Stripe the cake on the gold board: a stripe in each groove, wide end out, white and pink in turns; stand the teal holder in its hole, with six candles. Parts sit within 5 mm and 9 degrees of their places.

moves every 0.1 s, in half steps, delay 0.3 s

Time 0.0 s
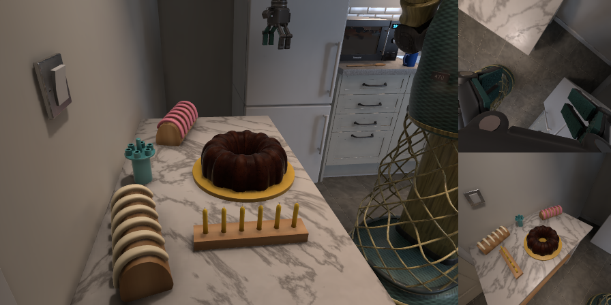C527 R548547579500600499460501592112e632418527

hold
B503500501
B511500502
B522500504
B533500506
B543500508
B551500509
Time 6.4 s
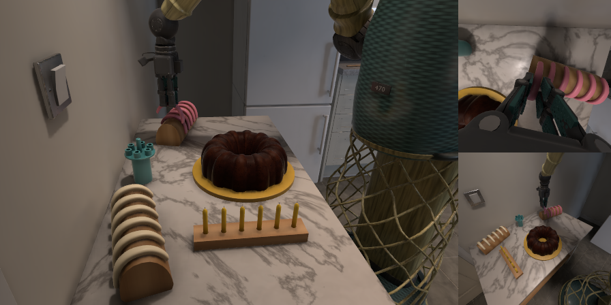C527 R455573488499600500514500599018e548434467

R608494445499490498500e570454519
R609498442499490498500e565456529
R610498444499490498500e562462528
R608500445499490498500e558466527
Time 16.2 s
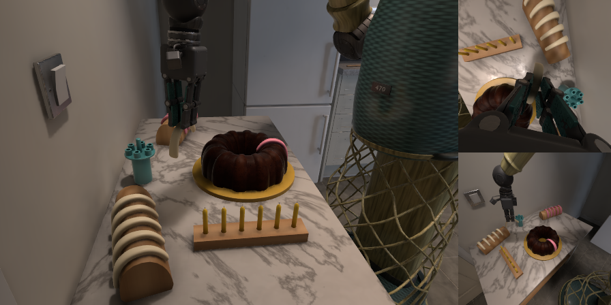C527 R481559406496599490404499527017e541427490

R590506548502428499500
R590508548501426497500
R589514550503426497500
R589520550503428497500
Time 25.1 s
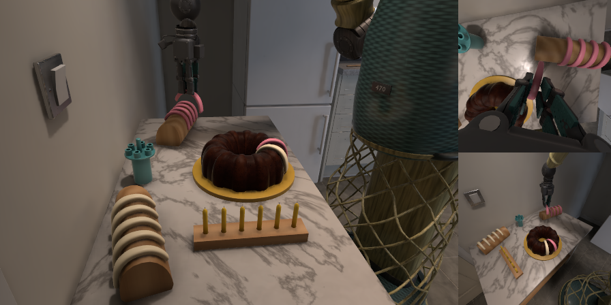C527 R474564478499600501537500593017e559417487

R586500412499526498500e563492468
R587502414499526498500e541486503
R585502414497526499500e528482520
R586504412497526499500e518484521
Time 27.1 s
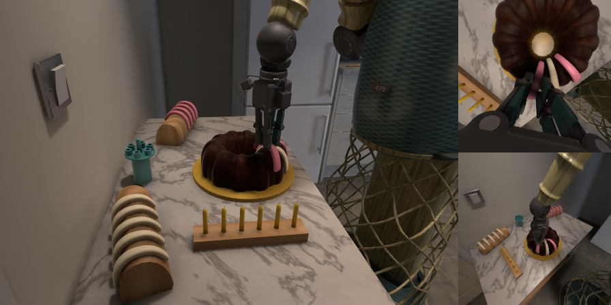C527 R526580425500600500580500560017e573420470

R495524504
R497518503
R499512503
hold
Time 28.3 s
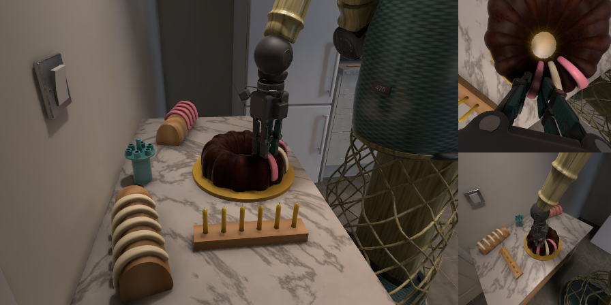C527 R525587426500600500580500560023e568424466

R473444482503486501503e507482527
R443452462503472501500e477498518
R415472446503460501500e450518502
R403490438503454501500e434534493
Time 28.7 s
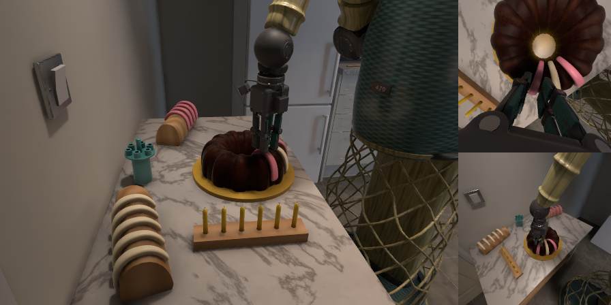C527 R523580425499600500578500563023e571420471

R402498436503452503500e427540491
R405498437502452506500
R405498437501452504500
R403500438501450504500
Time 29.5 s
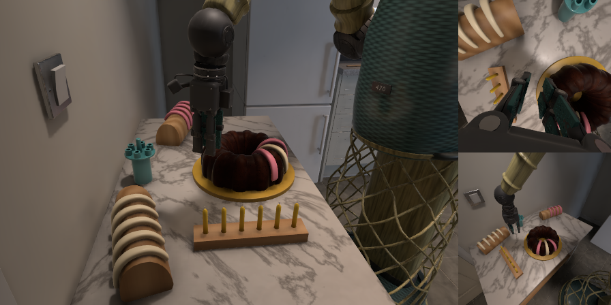C527 R483574400495600502521499598026e542438468

R406518441497454505500e432578493
R421526446497460505500
R439534457497470503500
R468534473499482503500
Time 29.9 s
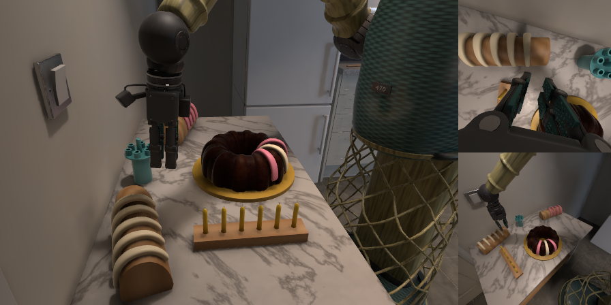C527 R462576386492600499485499599026e526454467

R489528487499492503500
R501514496
hold
R502500499
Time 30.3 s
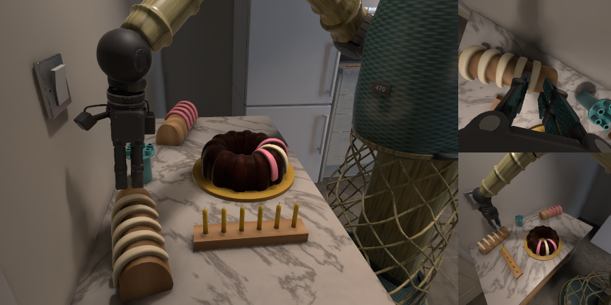C527 R450583379491600497467499594026e519466464

hold
hold
hold
R503512501
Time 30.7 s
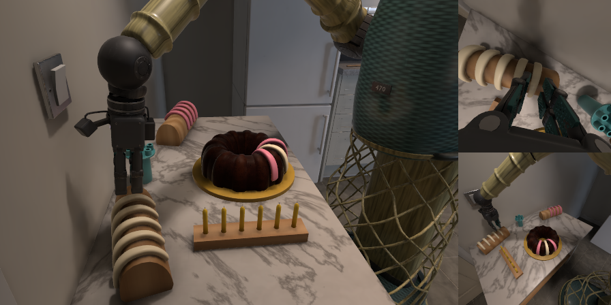C527 R450584379490599497466500594026e519466464

R501526502
R500530500500498500500
R500524500
R500514500
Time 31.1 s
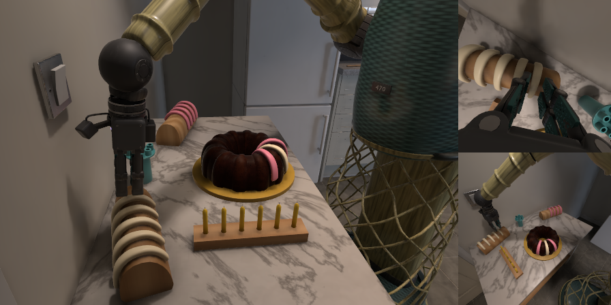C527 R451587379490599497466500594026e519467463

R502508499500500500488
hold
R500502500
hold
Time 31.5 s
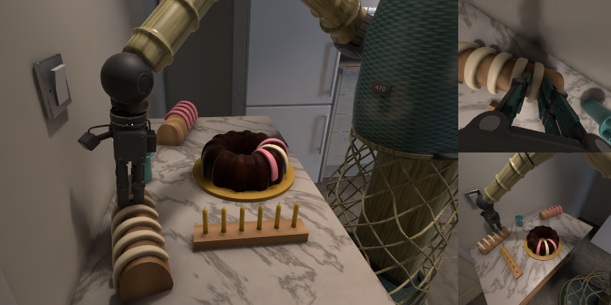C527 R451591379490599497465500594024e518469462

R500498500
R500488500
R500470500
R503440501
R505414503e512456523
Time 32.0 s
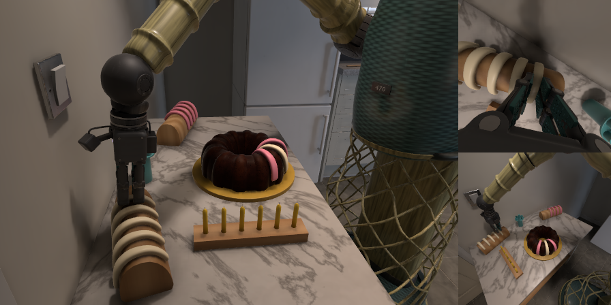C527 R450590379490599497465500594016e518469462

R513400508500494500500e516444535
R528404520500484500500e521434544
R560432539502464499500e520426565
R587464557502448499500
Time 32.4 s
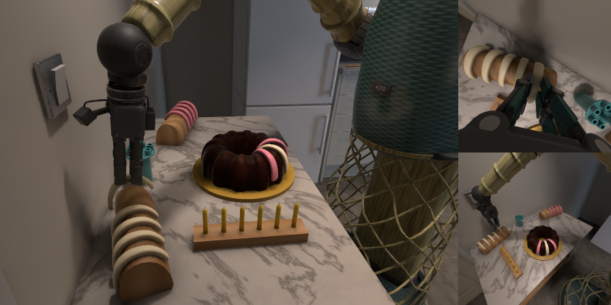C527 R452573380490599496464500593016e521459467

R601486567501442497500
R603494569501440497500
R603498567501438497500e501456590
R603502567501438497500e496468590
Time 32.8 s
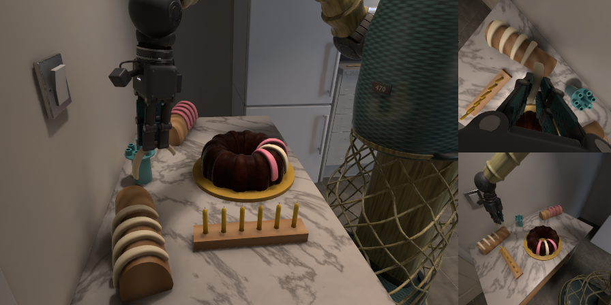C527 R469563391491599493434500575016e526443483

R603506569501438497500e496476583
R603512567502438499500e494482578
R600524566502440499500
R595538563503444497500
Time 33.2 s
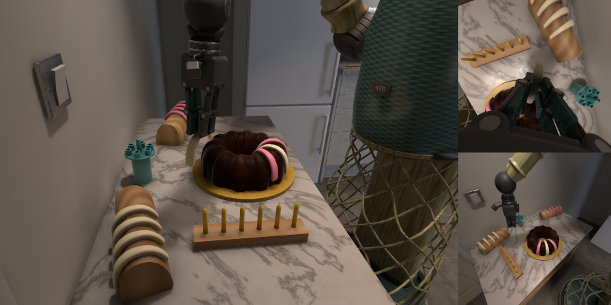C527 R491563406495599490407500537016e527434502

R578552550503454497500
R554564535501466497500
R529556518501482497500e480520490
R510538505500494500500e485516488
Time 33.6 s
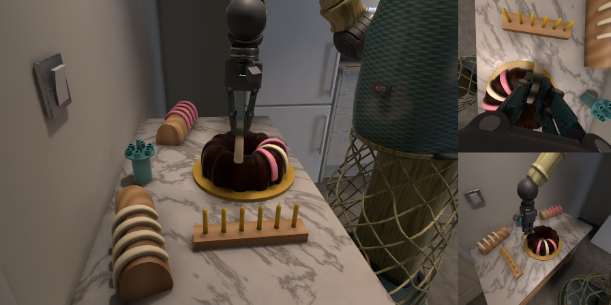C527 R512571419500599489400499497016e525433513

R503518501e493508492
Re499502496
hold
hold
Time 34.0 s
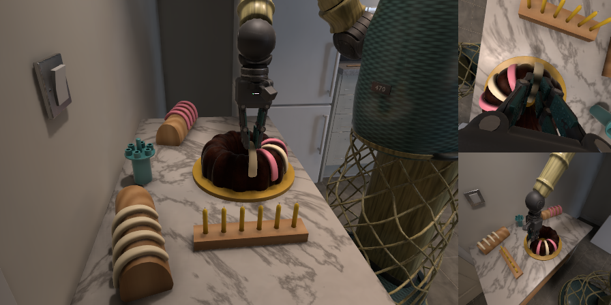C527 R515580421501599489401500489015e522436511

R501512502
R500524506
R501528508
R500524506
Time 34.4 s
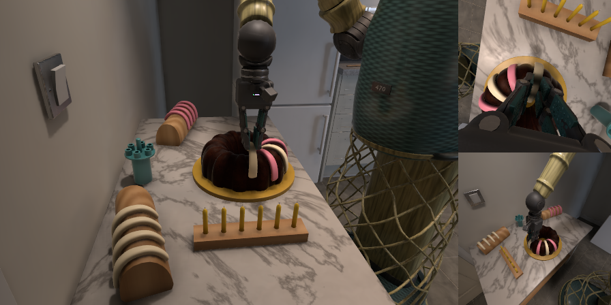C527 R515581421501599489401500489015e522436510

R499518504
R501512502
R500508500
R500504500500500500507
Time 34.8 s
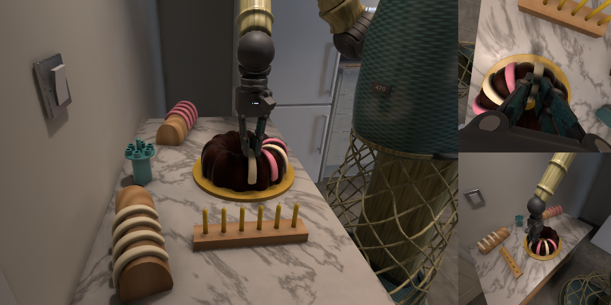C527 R515586423501599490401500489015e522438507

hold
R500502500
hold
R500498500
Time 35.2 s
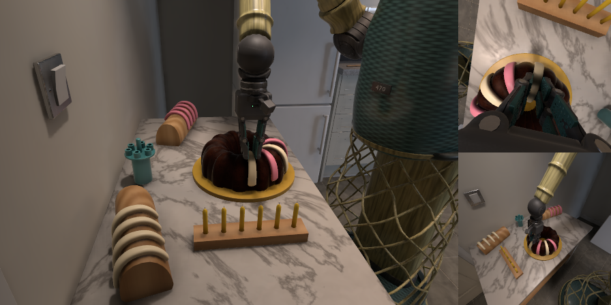C527 R515587423501599489401500489022e521438507

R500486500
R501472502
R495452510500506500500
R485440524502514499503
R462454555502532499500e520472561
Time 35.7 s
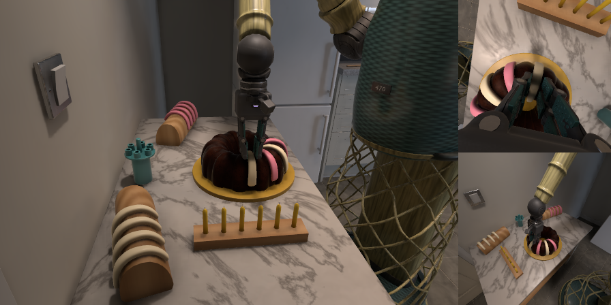C527 R515585423501599490401500489022e522437509

R439478584502552499500e522474558
R429492598504560499500e524476551
R430496599504560499500e523478543
R432496599504560501500e521480537
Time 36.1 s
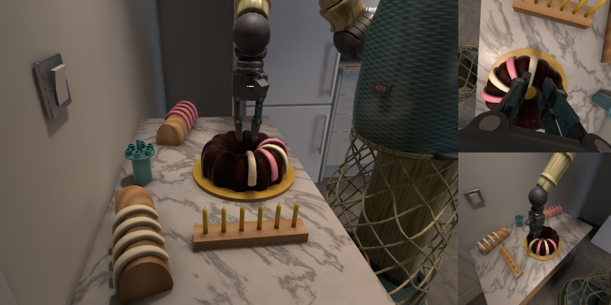C527 R509575432499600490400500507025e527431521

R429496598504562501500
R427500598504562499500
R427500598504560499500
R430500599504560499500e509496527
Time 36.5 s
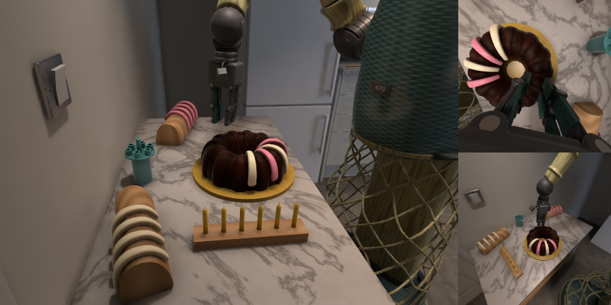C527 R494574453497600494414501551025e531427531

R430500599504562499500e503500527
R430504599504562499500
R429508598503560497500
R429510596501560497500
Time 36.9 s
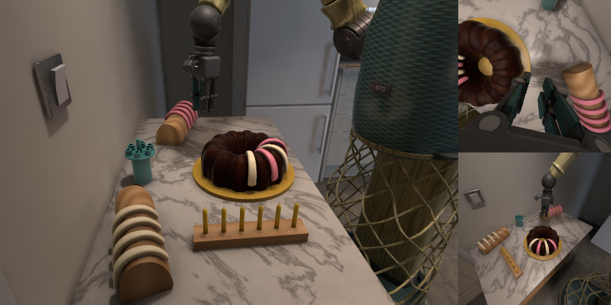C527 R478574475497600497445501584025e532426538

R431516595502560499500e482516516
R440524585502552499500e477522512
R453532568501542497500
R471532539502526499500
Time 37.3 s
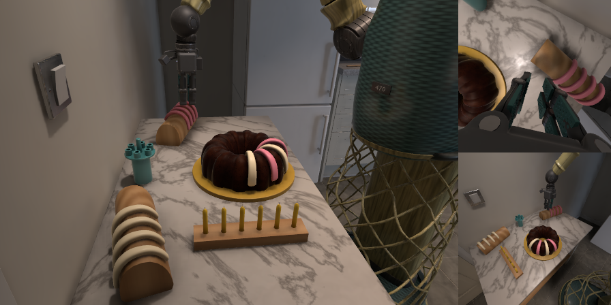C527 R463576497499600499489501599025e529429543

R488528515
R499514503501502502500
hold
hold
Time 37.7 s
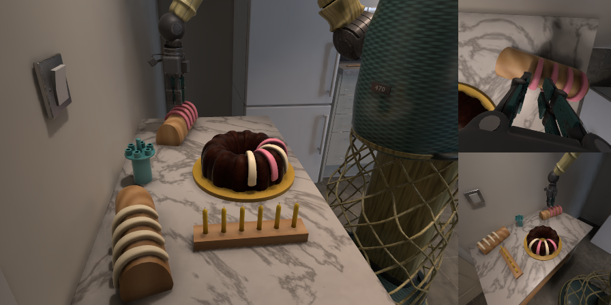C527 R454583509500600500515500599025e524433544

hold
R501514497
R501526497
R502530499
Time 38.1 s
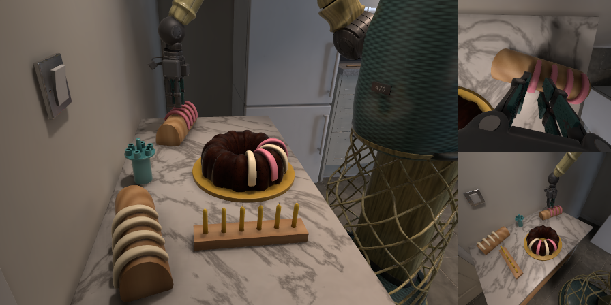C527 R454584510500600500516500599025e524433544

R500526500
R502518499
R502510499500500500488
hold
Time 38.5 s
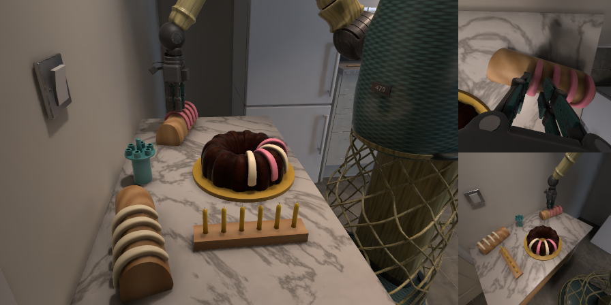C527 R454590509500600500516500599025e521436542

hold
hold
hold
Re498504518
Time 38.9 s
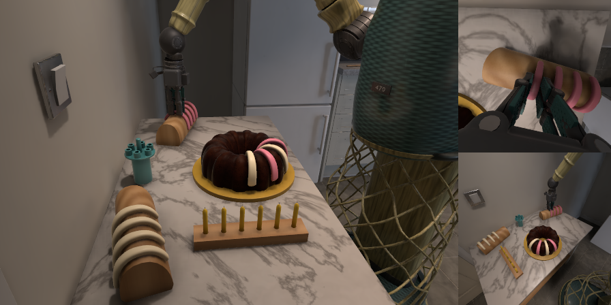C527 R454592509500600500516500599017e520437541

Re494510532
Re495512535
R500494500
R501482497
R501462497
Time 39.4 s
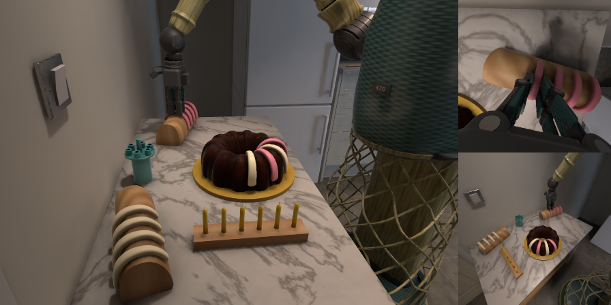C527 R454592509500600500516500599017e519439547

R502436499
R508416491500506500500
R523410467500520500500
R538418439502536499500
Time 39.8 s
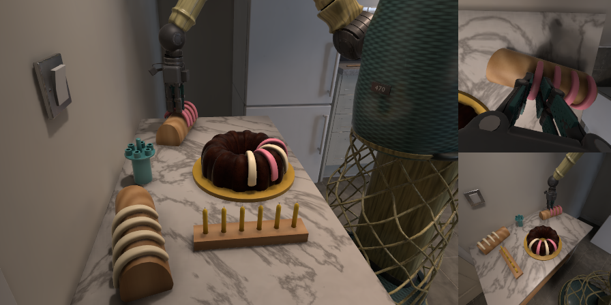C527 R454586509500600500516500599017e524435549

R549440414502548499500e552450417
R557462401499556498500
R559480400497562499500
R559488398498562501500
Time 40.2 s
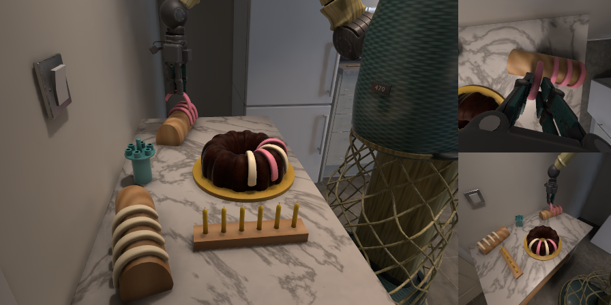C527 R458569503499600500530500595017e533425543

R562492395498562501500e550482386
R563494392498562501500e554488389
R560498396497564499500e557494388
R561502397497564499500e557500394
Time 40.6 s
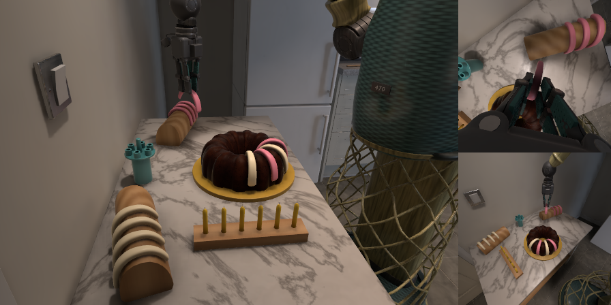C527 R473563478499600500573500568017e548416512

R561502397498562501500e557504405
R562502395498562501500e563508405
R562502395497562499500e569514403
R561508397497562499500e552516423
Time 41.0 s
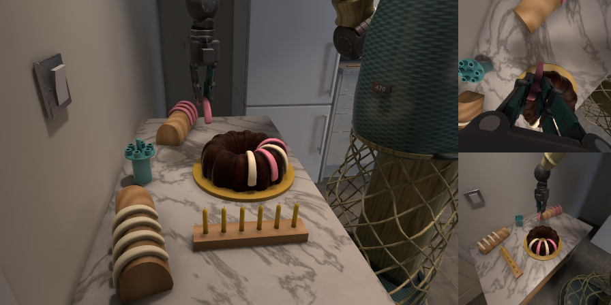C527 R486563455500600500597500526017e561416488

R557522401498560501500e520516453
R546540417498550501500e485520475
R526564453497530499500e451526491
R509572482e444530489
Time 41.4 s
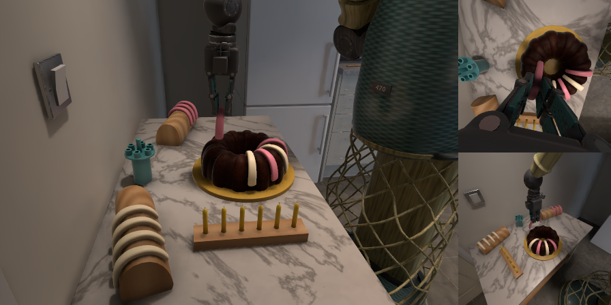C527 R499564432500600501598500479017e573419470

R499556496e460524488
R500530500500500500500e478514492
R503510501
hold
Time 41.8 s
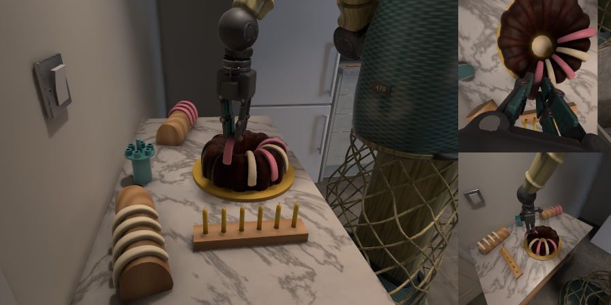C527 R504576423500600500592500461017e566424468

hold
hold
hold
R502512499
